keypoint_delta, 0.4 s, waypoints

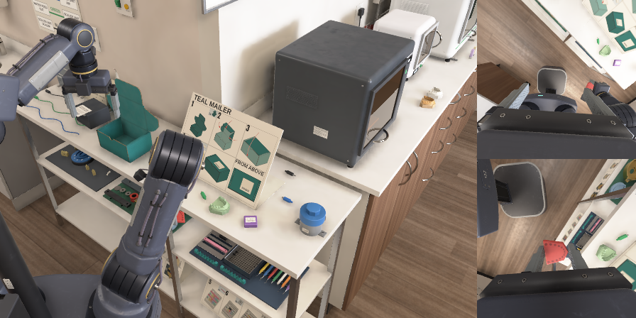R -195 912 899, 0 100 0, 3 0 100, 46. L -400 625 1009, 0 100 0, 100 0 -3, 110. Base. Camera 1937, 0 62 79, 100 1 0

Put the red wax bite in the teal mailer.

R499499499501501511501500491 L500500500500500500500500500 B585599401
